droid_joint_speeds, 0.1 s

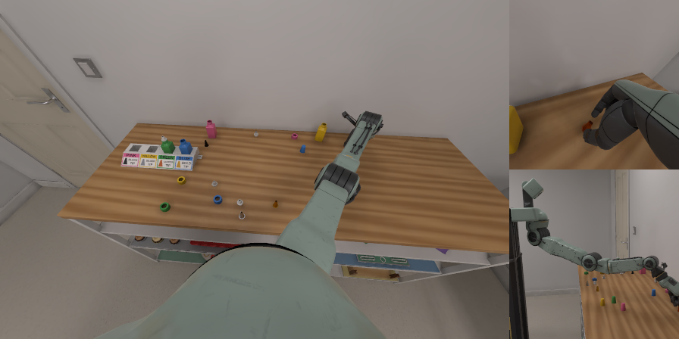R joints 32 64 35 -3 -60 28, 829 -442 36, 21 14 -97, 57 -82 0, 16, tips 20 32 149, 20 82 150, 8 53 89, -13 48 79. Torso joints 542. Base. Head 5 50. Camera 107 6 638, 64 5 -77, 8 -100 0

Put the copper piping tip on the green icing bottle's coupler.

[-0.01, -0.01, -0.06, -0.01, 0.07, 0.02, 0.91, -0.009, 0.011, 0.000, -0.006, -0.022, 0.000, 0.000, 0.000, 0.000, 0.000, 0.000, 0.000, 0.000, 0.000, 0.000, 0.00, 0.00, 0.00]
